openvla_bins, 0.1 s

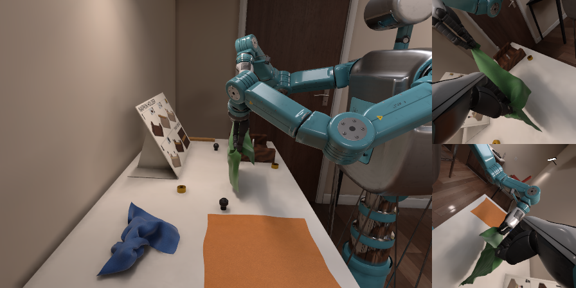R 108 -154 984, -4 95 30, -14 29 -95, 0, tips 16 38 124, 17 50 125, 4 47 125. L 75 6 868, -4 95 30, 1 30 -95, 0, tips 14 -38 125, 18 -51 126, 4 -52 125. Base. Camera 436, 4 -95 -30

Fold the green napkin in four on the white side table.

128 128 128 128 128 128 0 128 128 128 128 128 128 128 128 128 128 128 128 128 128 128 0 128 128 128 128 128 128 128 128 128 128 128 128
